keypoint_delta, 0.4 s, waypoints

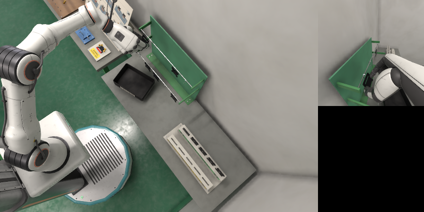R -78 908 622, 50 80 35, 60 -2 -80, 18, tips 21 38 176, 22 93 178, 9 62 95, -14 59 84, -30 57 76. Base. Camera 1186, 0 96 28, 100 0 0

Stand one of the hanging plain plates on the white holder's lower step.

R490476491504505484486505508t500505499i501495499m500500500r500500500l501500501
